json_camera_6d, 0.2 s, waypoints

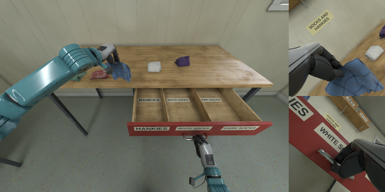R 272 229 557, 0 -27 96, 0 -96 -27, 0, tips 16 42 122, 20 51 123, 5 50 123. L -140 -173 520, 15 19 97, -21 97 -15, 0, tips 14 -37 125, 21 -51 126, 6 -52 126. Base. Head 0 45. Camera 1226, 0 -71 -71
{"right": {"position": [0.272, 0.229, 0.557], "rotation": [-1.000, 0.001, -0.002, -0.001, -0.964, -0.265], "gripper": 0.000, "thumb": [0.016, 0.042, 0.122], "index": [0.020, 0.051, 0.123], "middle": [0.005, 0.050, 0.123]}, "left": {"position": [-0.140, -0.173, 0.520], "rotation": [0.966, 0.178, -0.188, -0.208, 0.966, -0.152], "gripper": 0.000, "thumb": [0.014, -0.037, 0.125], "index": [0.021, -0.051, 0.126], "middle": [0.006, -0.052, 0.126]}, "base": [0.000, 0.000, 0.000], "head": [-0.002, 0.784]}

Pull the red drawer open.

{"right": {"position": [0.272, 0.230, 0.554], "rotation": [-1.000, 0.002, -0.002, -0.002, -0.965, -0.263], "gripper": 0.000, "thumb": [0.023, 0.074, 0.104], "index": [0.019, 0.030, 0.112], "middle": [0.005, 0.046, 0.121]}, "left": {"position": [-0.140, -0.173, 0.519], "rotation": [0.966, 0.178, -0.187, -0.207, 0.967, -0.151], "gripper": 0.000, "thumb": [0.020, -0.079, 0.102], "index": [0.018, -0.024, 0.111], "middle": [0.005, -0.037, 0.117]}, "base": [0.000, 0.000, 0.000], "head": [-0.002, 0.784]}
